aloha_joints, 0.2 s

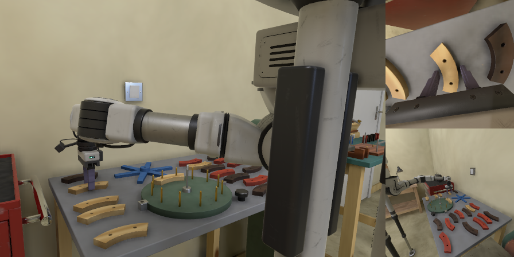R joints -46 94 100 61 81 83 77, 869 183 20, -1 0 -100, 100 -2 -1, 50. Torso joints 642. Base. Camera -18 392 351, 80 -58 -15, -59 -81 3
[-0.804, 1.644, 1.751, 1.063, 1.420, 1.456, 1.352, 0.45, 0.642, 0.000, 0.000, 0.000]

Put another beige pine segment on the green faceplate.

[-0.805, 1.638, 1.754, 1.066, 1.424, 1.449, 1.350, 0.45, 0.642, 0.000, 0.000, 0.000]
